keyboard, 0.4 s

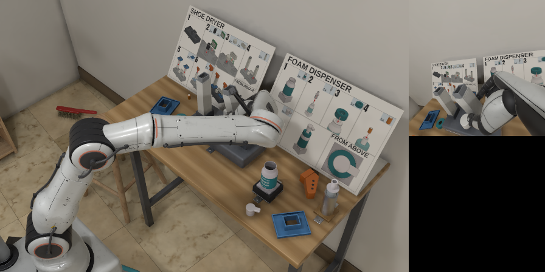R 69 952 1023, -53 67 52, 70 0 71, 19, tips 22 39 176, 23 93 178, 9 64 89, -14 61 79, -31 60 72. Base. Camera 1966, -2 72 69, 100 3 0

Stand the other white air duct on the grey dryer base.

> d38 f8 w4 i9 j9 x15 thumb 2 0 0
